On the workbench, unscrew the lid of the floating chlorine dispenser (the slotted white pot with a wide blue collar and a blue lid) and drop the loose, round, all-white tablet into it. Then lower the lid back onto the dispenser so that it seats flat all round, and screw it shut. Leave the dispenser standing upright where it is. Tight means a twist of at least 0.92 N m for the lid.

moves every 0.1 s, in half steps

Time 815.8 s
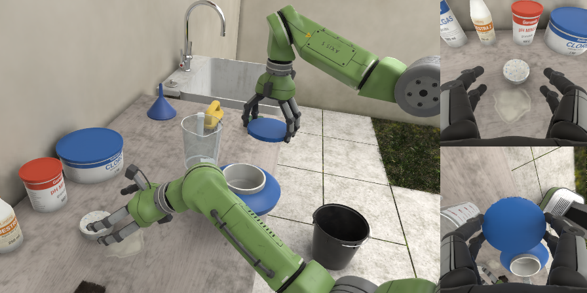C531 R536598443500600500582500443097t519445647i518558648m482560647r482441647e598547397 L446626387423558527533500594102t518559646i518441647m482441647r482559647e553608320

Ri502435484m502432485r502567484e504450499 L435504531
Ri502435484m502433485r502567484e504450499 L454504521
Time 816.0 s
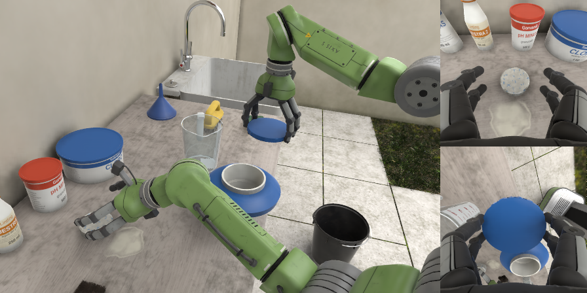C531 R536598443500600500582500443097t519445647i518558648m482560647r482441647e598547397 L439627390423558527533500594102t518559646i518441647m482441647r482559647e547605324

Ri502435484m502433485r502567484e504450499 L477502511
Ri502435484m502433485r502567484e504450499 L494498503
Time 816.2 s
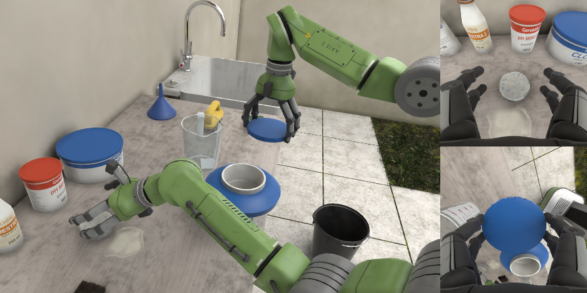C531 R536598443500600500582500443097t519445647i518558648m482560647r482441647e598547397 L437627391423557527533500594102t518559646i518441647m482441647r482559647e545603326

Ri502435484m502433485r502567484e504450499 L503498500500500500500
Ri502435484m502433485r502567484e504450499
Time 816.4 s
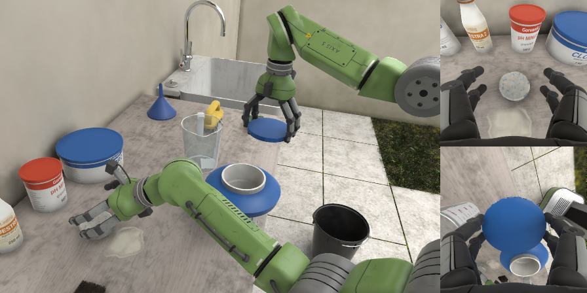C531 R536598443500600500582500443097t519445647i518558648m482560647r482441647e598547397 L437627391423558527533500594102t518559646i518441647m482441647r482559647e545603326

Ri502435484m502433485r502567484e503450497 L503496500
Ri502435484m502433485r502567484e503450497
Ri502435484m502433485r502567484e504450499
Ri502435484m502433485r502567484e504452499
Ri502435484m502433485r502567484e504452499
Ri502435484m502433485r502567484e504452499
Ri502435484m502433485r502567484e504452499
Ri502435484m502433485r502567484e504452499 L504496499
Ri502435484m502433485r502567484e504452499
Ri502435484m502433485r502567484e504452499
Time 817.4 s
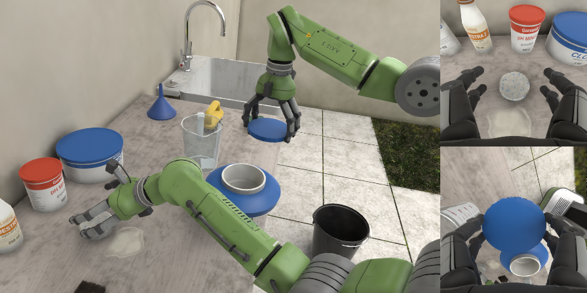C531 R536598443500600500582500443097t519445647i518558648m482560647r482441647e598547397 L437627391423557527533500594102t518559646i518441647m482441647r482559647e545603326

Ri502435484m502433485r502567484e504452499
Ri502435484m502433485r502567484e504452499
Ri502435484m502433485r502567484e504452499
Ri502435484m502433485r502567484e504452499
Ri502435484m502433485r502567484
Ri502435484m502433485r502567484
Ri502435484m502433485r502567484
Ri502435484m502433485r502567484 L496508501t500494500i500506500m500506500r500494500
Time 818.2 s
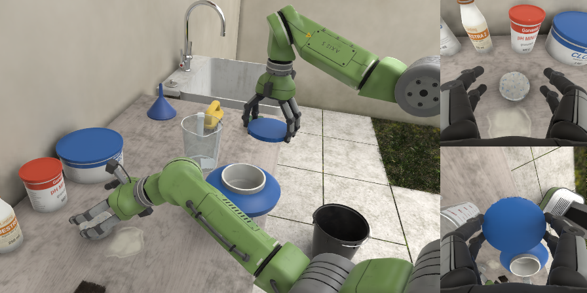C531 R536598443500600500582500443097t519445647i518558648m482560647r482441647e598547397 L437627391423557527533500594101t518559646i518441647m482442647r482559647e545603326

Ri502435484m503433485r502567484 L486522508t500488500i500512500m500511500r500489500
Rt499545493i502435484m503433485r502567484 L483530508i500512500m500512500r500489500
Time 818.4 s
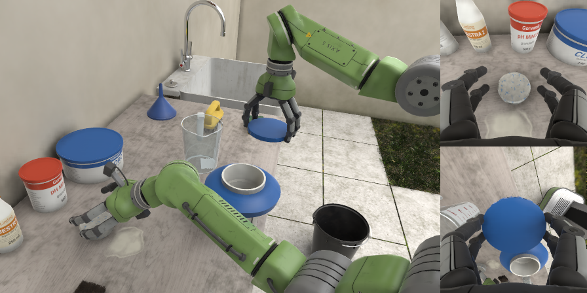C531 R536598443500600500582500443097t519445647i518558648m482560647r482441647e598547397 L435629392423558527533500594091t518553647i518447647m482447647r482554647e544602327

Ri503435484m503433485r502567484 L489526505t500493500i500512500m500512500r500489500
Ri503435484m503433485r502567484 L494524503t500496500i500510500m500510500r500489500
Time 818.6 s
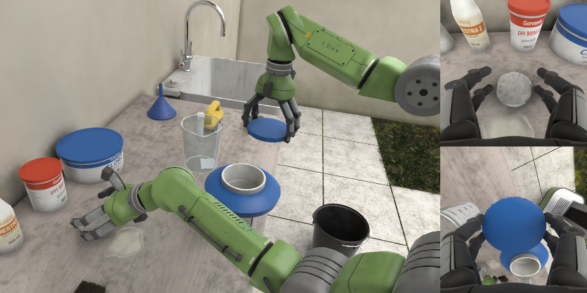C531 R536598443500600500582500443097t519445647i518558648m482560647r482441647e598547397 L433633393423558527533500594075t518547646i518456647m482456647r482545647e542602327

Ri503435484m503433485r503567484 L497520503t500496500i500505500m500505500r500495500
Ri503435484m503433485r503567484 L500516500t500494500i500504500m500501500r500501500
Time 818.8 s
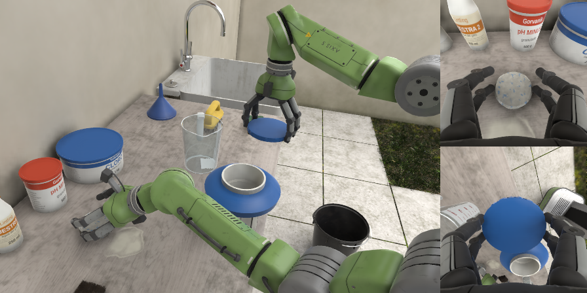C531 R536598443500600500582500443097t519445647i518558648m482560647r482441647e598547397 L433635393423557527533500594069t518544646i518459647m482456647r482544647e542601328

Ri503435484m503433485r503567484 Lt500503500i500504500m500505500r500496500
Ri503435484m503433485r503567484 Lt500496500i500515498m500517498r500483498
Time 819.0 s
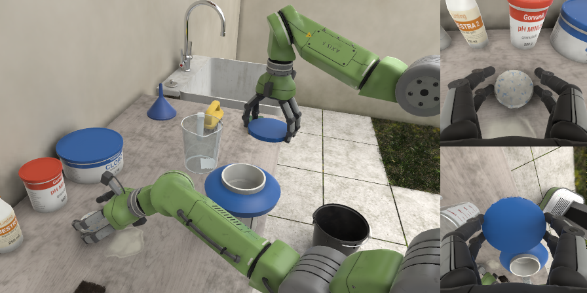C531 R536598443500600500582500443097t519445647i518558648m482560647r482441647e598547397 L433636393423557527533500594067t518544647i518462647m482457647r482545647e542601328

Ri503435484m503433485r503567484 Lt500487498i500526494m500529494r500470494
Ri503435484m503433485r503567484 Lt500479497i500531491m500536491r500462491
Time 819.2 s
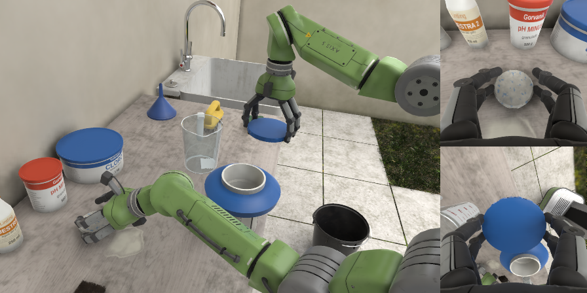C531 R536598443500600500582500443097t519445647i518558648m482560647r482441647e598547397 L433636393423558527533500594041t518535646i518478643m482458646r482543646e542601328

Ri503435484m503433485r503567484 Lt500486498i500520494m500535492r500464492
Ri503435484m503433485r503567484 Lt500508502i500477505m500503501r500495501
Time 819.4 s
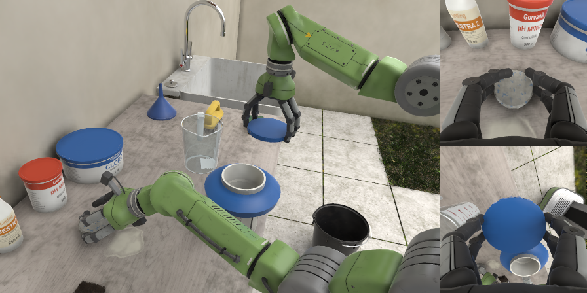C531 R536598443500600500582500443097t519445647i518558648m482560647r482441647e598547397 L433636393423558527533500594020t518526644i518490639m482458646r482543646e542602328

Ri503435484m503433485r503567484 Lm500504500
Ri503435484m503433485r503567484 Lr500494500
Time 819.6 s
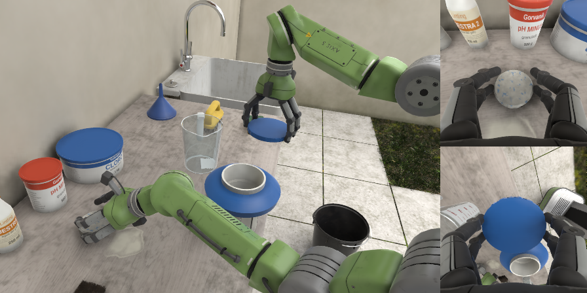C531 R536598443500600500582500443097t519445647i518558648m482560647r482441647e598547397 L433636393423557527533500594049t518535647i518471646m482457647r482544647e542602328

Ri503435484m503433485r503567484 Lm500506500r500492500
Ri503435484m503433485r503567484 L501486499i500497500m500507500r500491500
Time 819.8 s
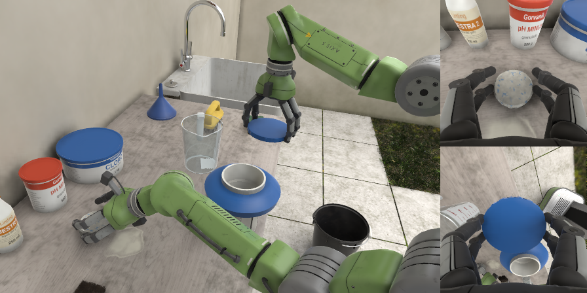C531 R536598443500600500582500443097t519445647i518558648m482560647r482441647e598547397 L433636393423558527533500594061t518539647i518461647m482457647r482543647e542602328

Ri503435484m503433485r503567484 L501468499m500508500r500490500
Ri503435484m503433485r503567484 L527448502m500509499r500490499
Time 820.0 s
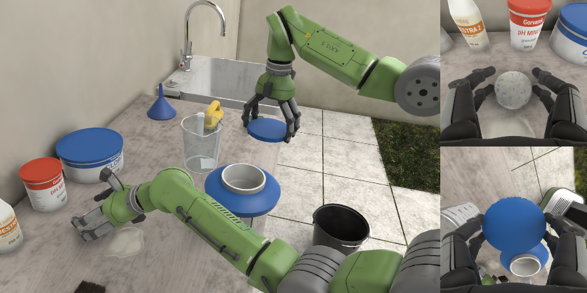C531 R536598443500600499582500443097t519445647i518558648m482560647r482441647e598547397 L433633393423558527533500594062t518539647i518461647m482456647r482543647e542601328

Ri503435484m503433485r503567484 L569440506m500510499r500490499
Ri503435484m503433485r503567484 L599438508500502500500m500511499r500489499
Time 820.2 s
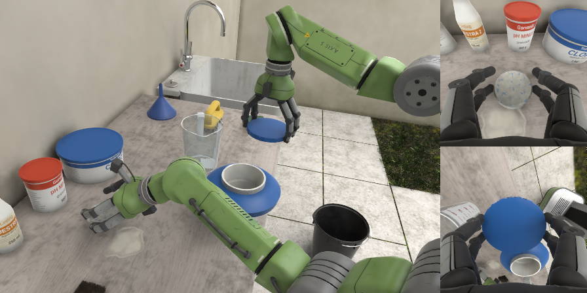C531 R535598443500600499582499443097t519445647i518558648m482560647r482441647e598547397 L441627394423558527533500594062t518539647i518461647m482456647r482542647e546603327

Ri503435484m503433485r503567484 L604436509500508500500m500512499
Ri503435484m503433485r503567484 L603436507500516500500m500513499r500488498
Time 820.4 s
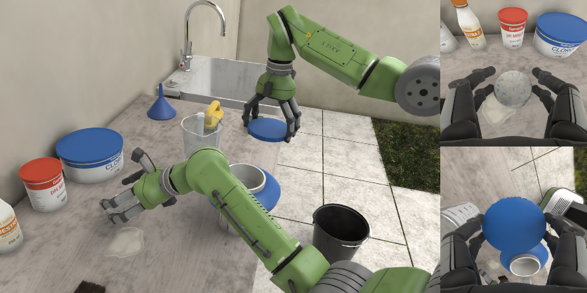C531 R536598443500600499582500443097t519445647i518558648m482560647r482441647e598547397 L452620395424558530537500593062t518539647i518461647m482456647r482542647e551606325

Ri503435484m503433485r503567484 L600438507500526500500m500514499r500487498
Ri503435484m503433485r503567484 L597438507500530500500m500515499
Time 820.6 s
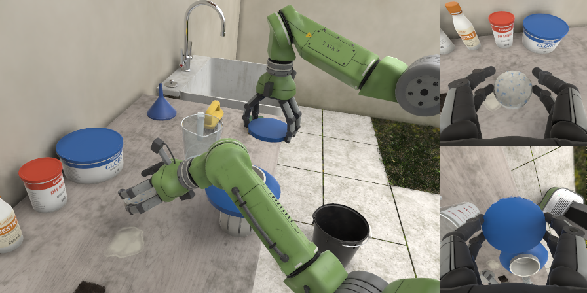C531 R536598443500600499582500443097t519445647i518558648m482560647r482441647e598547397 L460616396426558536544500590062t518539647i518461647m482456647r482542647e556607322

Ri503435484m503433485r503567484 L597436507500532500500m500516498r500486498
Ri503435484m503433485r503567484 L599434506500534500500m500517498
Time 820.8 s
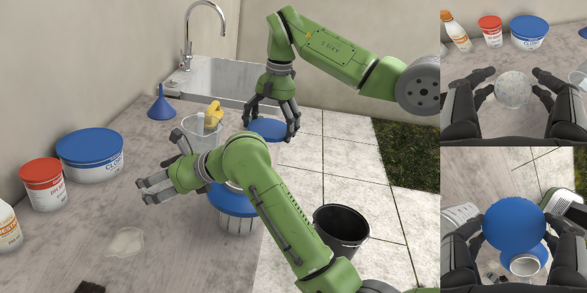C531 R536598443500600499582499443097t519445647i518558648m482560647r482441647e598546397 L472608397432558546556500583062t518539647i518461647m482457647r482542647e560608319

Ri503435484m503433485r503567484 L600434507500534500500r500485498
Ri503435484m503433485r503567484 L603438507500532500500m500518498r500484498
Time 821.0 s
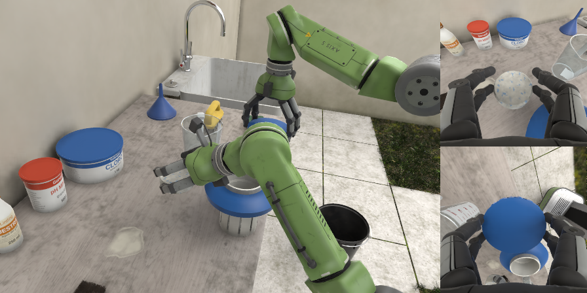C531 R536598443500600499582500443097t519445647i518558648m482560647r482441647e598546397 L483601399438557553565500576062t518539647i518461647m482457647r482543647e563608317

Ri503435484m503433485r503567484 L604444509500532500500
Ri503435484m503433485r503567484 L609458510500526500500m500519497r500483497
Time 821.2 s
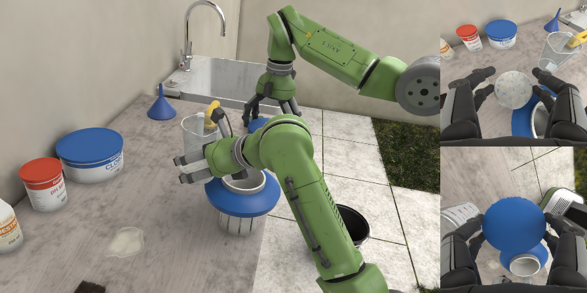C531 R536598443500600499582500443097t519445647i518558648m482560647r482441647e598546397 L494596400444557560573501568062t518539647i518461647m482457647r482543647e565608315

Ri503435484m503433485r503567484 L613474512500514500500m500520497r500482497
Ri503435484m503433485r503567484 L613490512
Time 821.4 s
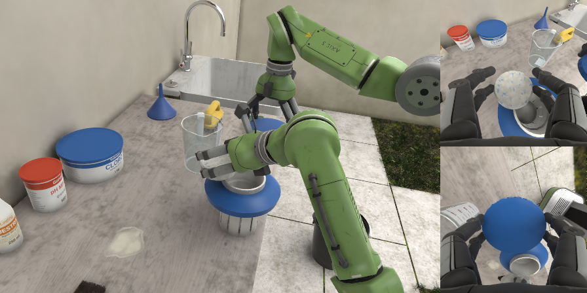C531 R536598443500600499582499443097t519445647i518558648m482560647r482441647e598546397 L506594401446557562575501566062t518539647i518461647m482457647r482543646e569609313

Ri503435484m503433485r503567484 L607504512m500521497r500481497
Ri503435484m503433485r503567484 L578512509r500480497
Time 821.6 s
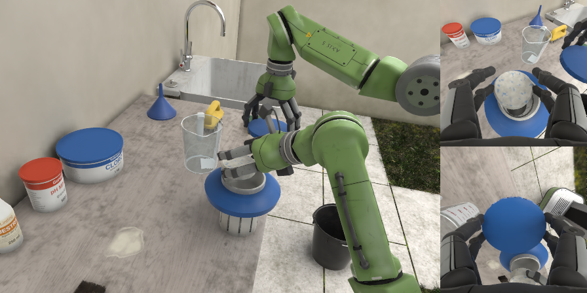C531 R536598443500600500582500443097t519445647i518558648m482560647r482441647e598546397 L516595403446557562576501566062t518539647i518461647m482458647r482543646e573609311

Ri503435484m503433485r503567484 L537516504m500522497r500479497
Ri503435484m503433485r503567484 L508512500m500523496
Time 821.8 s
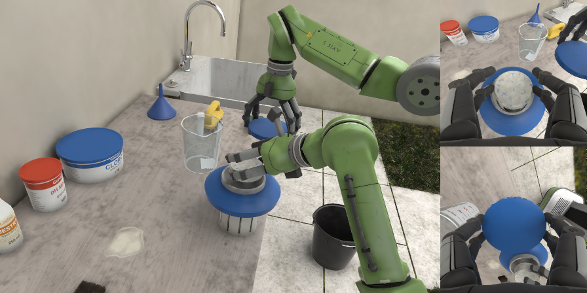C531 R536598443500600500582500443097t519445647i518558648m482560647r482441647e598546397 L518597403446557562575501566062t518539647i518461647m482458647r482543646e575610309

Ri503436484m503433485r503567484 Lr500478497
Ri503436484m503433485r503567484 L501498499m500524496r500477497
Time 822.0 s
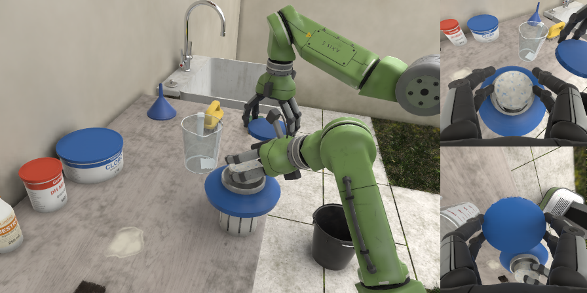C531 R536598443500600500582500443097t519445647i518558648m482560647r482441647e598546397 L518598403446557562576500565062t518539647i518461647m482458647r482543646e575610309

Ri503436484m503433485r503567484
Ri503436484m503433485r503567484 Lt500502500i500498500
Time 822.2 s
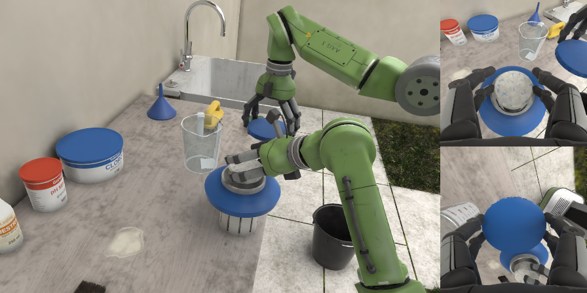C531 R536598443500600500582500443097t519445647i518558647m482560647r482441647e598546397 L518597403446557562576500565062t518539647i518461647m482458647r482543646e575610309

Ri503436484m503433485r503567484 L503498500t500507500i500493500m500518497r500483498
Ri503436484m503433485r503567484 L497502503t500512500i500487500m500511499r500489500
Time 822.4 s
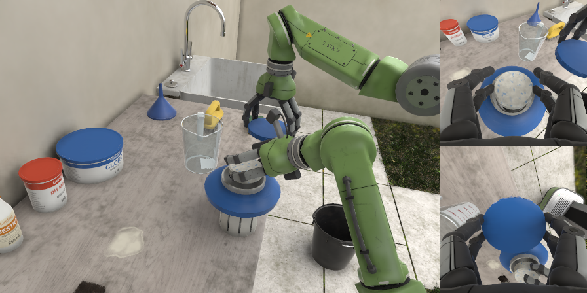C531 R536598443500600500582500443097t519445647i518558647m482560647r482441647e598546397 L518598403446557562576500565070t518543647i518457647m482458647r482543646e575610309

Ri503436484m503433485r503567484 L496506504t500516500i500484500m500504501r500497502
Ri503436484m503433485r503567484 L499506501t500517500i500482500m500495503r500505503
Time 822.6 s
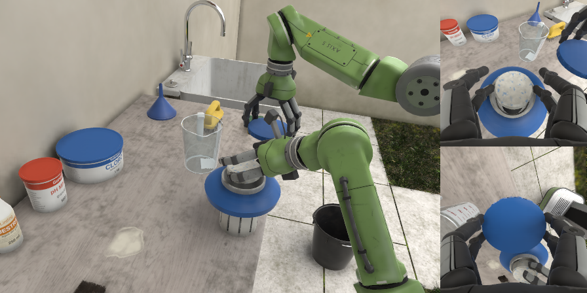C531 R536598443500600500582500443097t519445647i518558647m482560647r482441647e598546397 L517599404446557562576500565091t518554647i518447647m482457647r482545648e575610309

Ri503436484m503433485r503567484 L501504499t500515500i500484500m500487503r500512503
Ri503436484m503433485r503567484 Lt500509499m500484501r500515500
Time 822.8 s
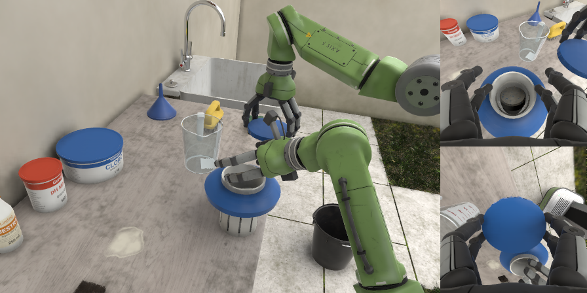C531 R536598443500600500582500443097t519445647i518558647m482560647r482441647e598546397 L517599404446557562576500565107t518562647i518438647m482452649r482549650e575610309

Ri503436484m503433485r503567484 Lm500484498r500515498
Ri503436484m503433485r503567484 L504496499m500488497r500511497
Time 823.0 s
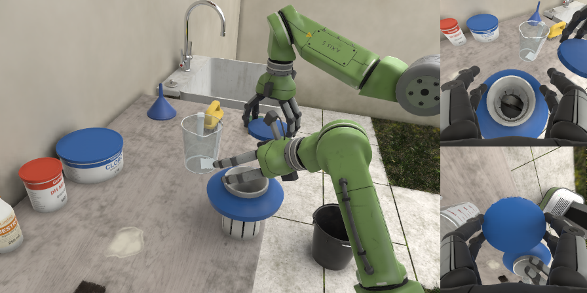C531 R536598443500600500582500443097t519445647i518558647m482560647r482441647e598546397 L517599404446557562576500565116t518565646i518434647m482440648r482561648e575610309

Ri503436484m503433485r503567484 L504492499r500507498
Ri503436484m503433485r503567484 L503488500
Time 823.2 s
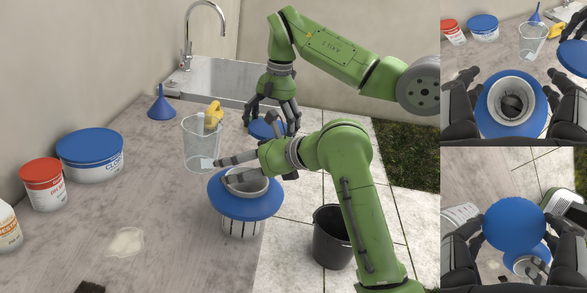C531 R536598443500600500582500443097t519445647i518558648m482560647r482441647e598546397 L517598404446557562576500565116t518566646i518434647m482435647r482565647e575610309

Ri503436484m503433485r503567484 L519484476504500502500r500502499
Ri503436484m503433485r503567484 L544482442510500507500
